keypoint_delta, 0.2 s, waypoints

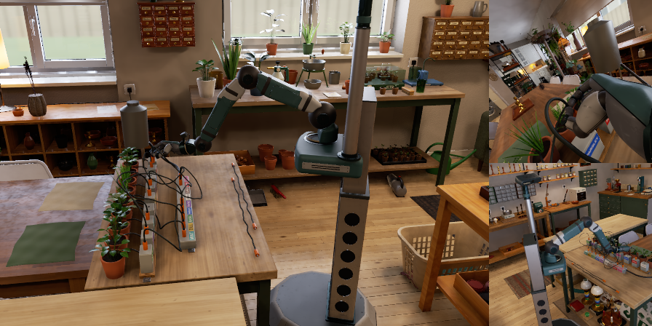R -406 729 1793, -79 35 -51, -56 -6 83, 0, tips 18 37 106, 19 51 108, 7 45 63. Base. Camera 909, 0 39 92, 100 -1 0

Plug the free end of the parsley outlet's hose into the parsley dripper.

R490538495495476495495478495t502518489i503484488m500500500 B500500500
